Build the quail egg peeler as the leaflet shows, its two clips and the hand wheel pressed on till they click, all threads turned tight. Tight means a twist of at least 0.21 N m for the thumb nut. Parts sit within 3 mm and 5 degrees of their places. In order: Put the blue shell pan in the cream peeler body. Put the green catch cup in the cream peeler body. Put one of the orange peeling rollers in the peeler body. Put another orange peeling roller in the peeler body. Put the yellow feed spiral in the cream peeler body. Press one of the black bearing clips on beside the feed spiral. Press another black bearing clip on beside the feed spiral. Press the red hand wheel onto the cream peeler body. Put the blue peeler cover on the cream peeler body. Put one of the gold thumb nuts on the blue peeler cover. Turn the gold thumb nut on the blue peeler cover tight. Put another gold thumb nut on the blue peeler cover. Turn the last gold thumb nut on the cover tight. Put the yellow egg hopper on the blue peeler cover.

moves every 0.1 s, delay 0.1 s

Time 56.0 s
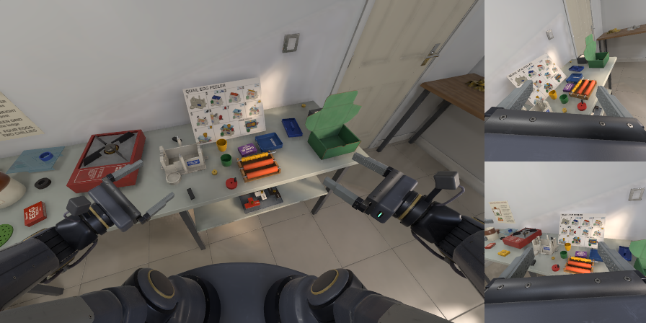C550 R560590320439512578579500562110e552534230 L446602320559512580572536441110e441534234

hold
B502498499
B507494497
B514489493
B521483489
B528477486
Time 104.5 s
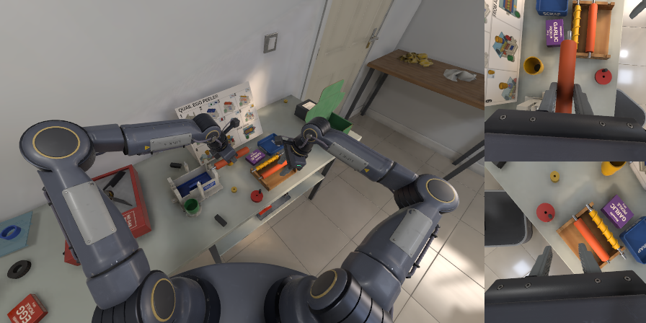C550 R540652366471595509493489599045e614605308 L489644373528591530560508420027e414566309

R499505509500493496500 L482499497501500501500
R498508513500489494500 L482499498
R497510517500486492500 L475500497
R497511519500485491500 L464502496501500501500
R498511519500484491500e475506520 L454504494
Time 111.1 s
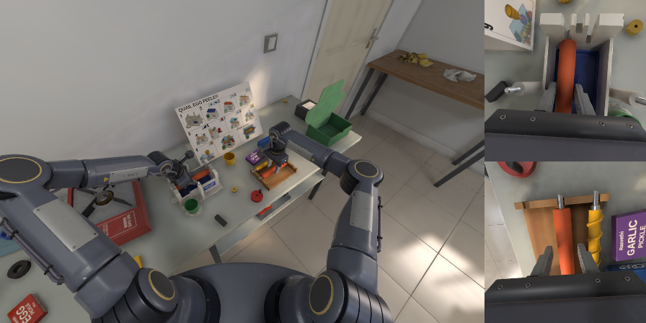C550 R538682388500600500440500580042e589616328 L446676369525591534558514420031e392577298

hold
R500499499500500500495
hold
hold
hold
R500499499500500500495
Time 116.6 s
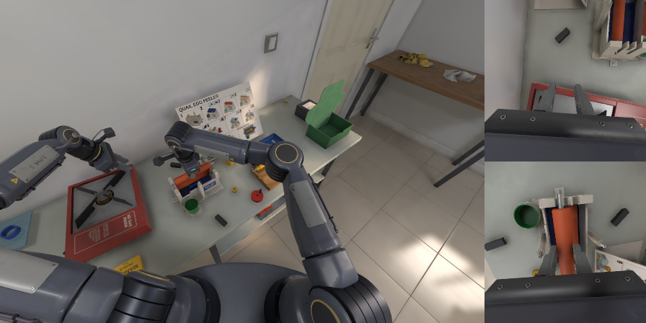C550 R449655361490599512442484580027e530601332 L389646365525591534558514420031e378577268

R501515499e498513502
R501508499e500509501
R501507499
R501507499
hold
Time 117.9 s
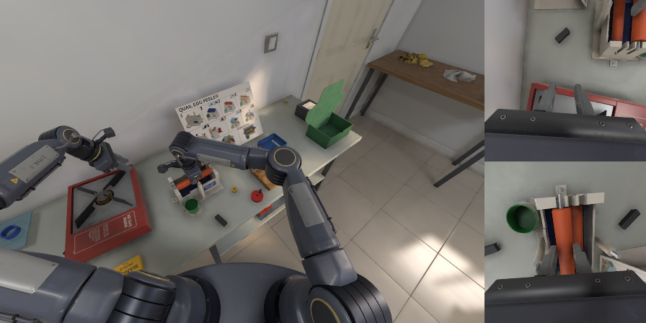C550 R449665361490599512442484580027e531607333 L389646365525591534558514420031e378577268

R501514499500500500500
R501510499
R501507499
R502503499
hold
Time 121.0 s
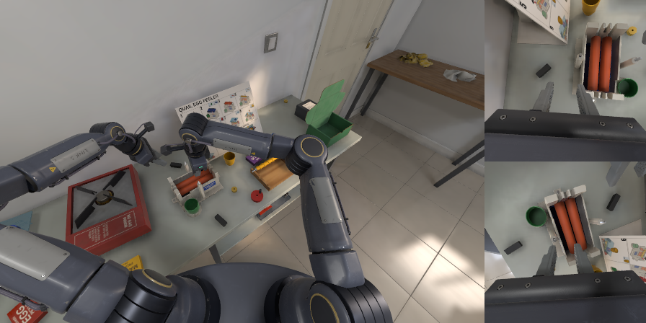C550 R458643356480597513465480591030e545596334 L424645373530589534559511420039e384573279

R523498488498516508500 L552499510500500498500
R523498488498515508500e534504499 L552499510500500498500
R523499488498515509500 L553499510501500497500
R523499488498516509500 L552499510501500497500
R523499489498516509500 L551498510500500498500
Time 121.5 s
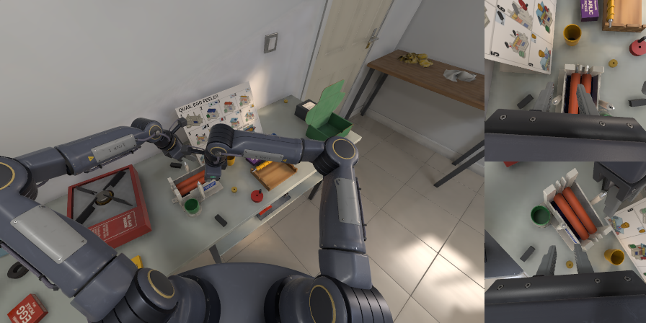C550 R470643350469593518497480598030e565597333 L452646379535587534559508420039e392573293

R523499489498515509500 L551498510500500498500
R522499490499514508500 L551499510500500497500
R519499491499512507500 L551499510500500497500
R515499493499510505500e518505494 L551499510501500498500
R511499494499508504500e514504495 L552501510501500498500
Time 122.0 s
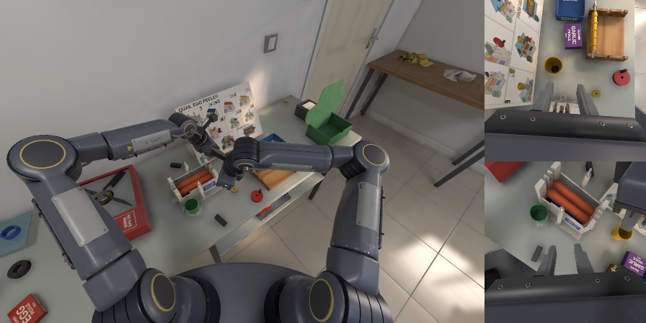C550 R481642345460588525525484595030e582597329 L480646385539586534560505420039e404574308

R510500495499507504500e512502495 L552503510500500497500e534506525
R514502494499509505500e519502492 L550508510500500497500
R519506491499512507500e524505489 L548513509501500497500
R522514489499515508500e527512488 L547519509
R522521490499515508500e527517488 L543522509501500498500
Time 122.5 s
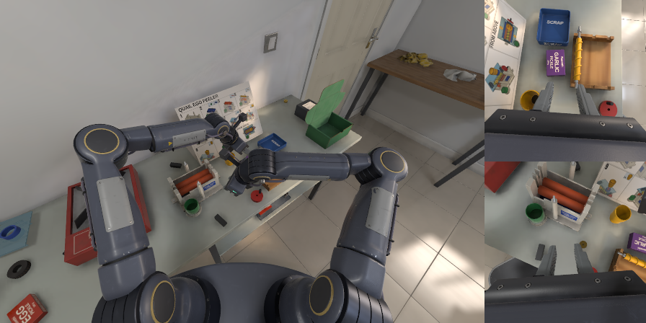C550 R490644342457584532545489589030e591599324 L508651391543584534560502420039e423578322

R521530490498514508500e526524488 L540527508500500498500
R520536491498513508500e522531488 L537529507500500498500
R516533492499511506500e518530490 L531525505501500498500
R511525493500508504500e511525493 L522519504
R505514496500505502500 L511511502500500499500
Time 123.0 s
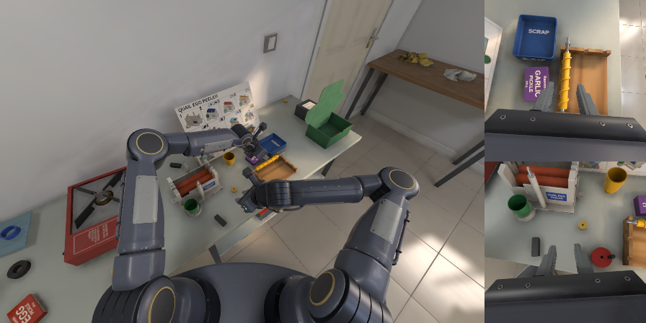C550 R500661337454579541566499575030e604611318 L527665396545582534560501420039e440589331

R501503499
hold
hold
hold
R500499499 L500499499
L501505500
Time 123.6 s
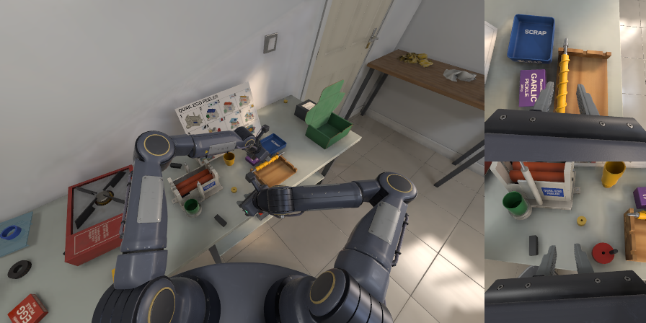C550 R501664337455579542568500573030e605616317 L529667396546582534560500420039e443592333

L502516502
L503526504
L505531506
L507528506
L507521506
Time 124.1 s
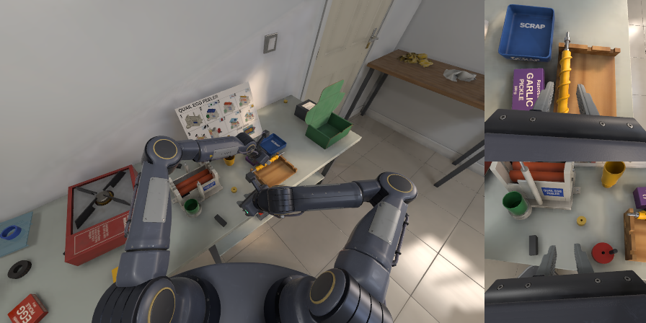C550 R501664337455579542568500574030e605616317 L531678398546582534560500420039e446599335

L506512504
hold
hold
hold
L499499499500500500493
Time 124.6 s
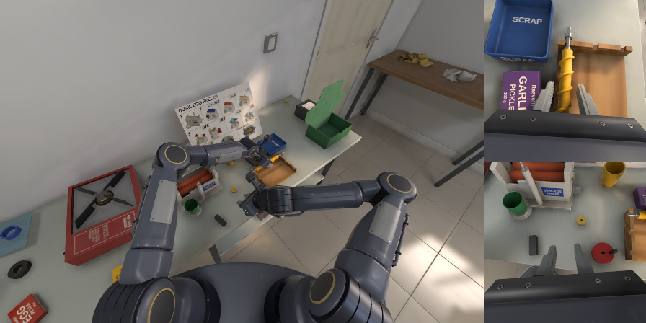C550 R501664337455579542568500574030e605616317 L534684400546582534560500420039e450605336

hold
hold
hold
L499499499501500500493
hold
L500499499500500500493
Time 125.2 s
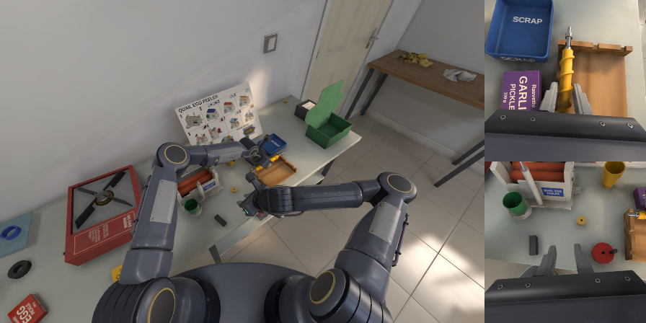C550 R501664337455579542568500574030e605616317 L533684400546582534560500420025e450605336

hold
hold
hold
L499499499500500500493
L499499499500500500504
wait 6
L499499499
hold
hold
R488502492500500500504 L499487499
R476506485500500500510 L498474499
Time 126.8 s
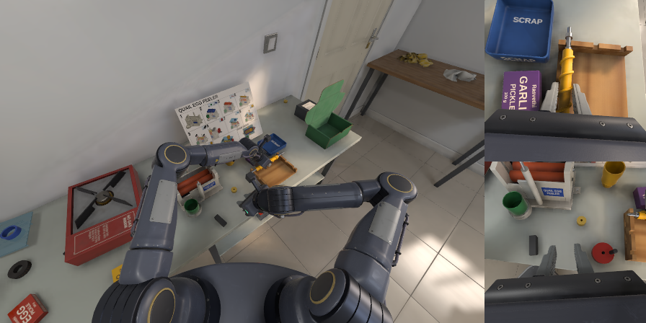C550 R501664337455579542568500574030e605616317 L533684400546582534560500420023e449605336

R466509478e460513527 L496464498
R461511475500500500514e449518528 L493459496
R464510477 L483458492501500500500
R472507482 L471459488
R484504489 L463466483501500501500
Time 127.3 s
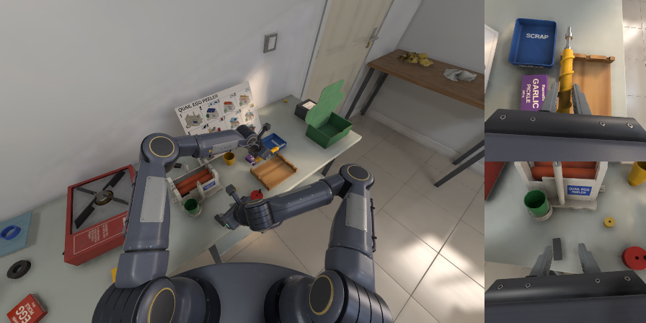C550 R484668327455579542568500574044e583622330 L530666399546582535560501420023e443593333

L459472482501500502500
R500500499 L459481482501500501500
L463490484501501501500
L472496488501501501500
L482498492
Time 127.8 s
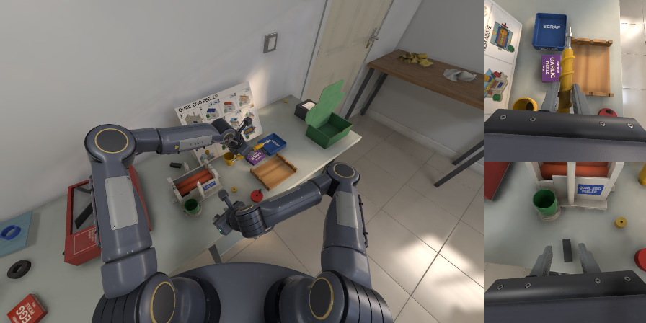C550 R480670324455579542568500574044e578623332 L509653390544582537559504420023e424579323

L485498492501500500500
L481499491
L471499487501500501500
L461499483501500502500
L456499481502500502500
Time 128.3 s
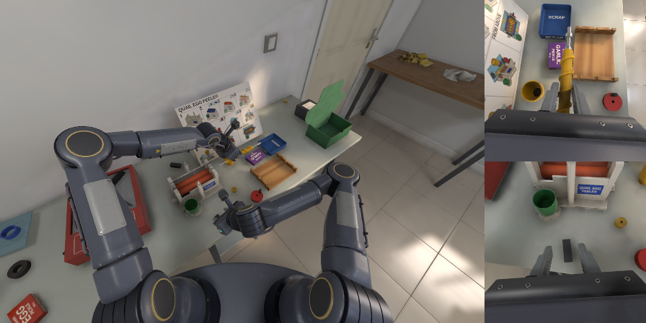C550 R480670324454579542568500574044e578623332 L497653385543582538559506420023e415576317

L459499482
L469499487501500501500
L480499491
L485499493
L483499492501500500500e491497488
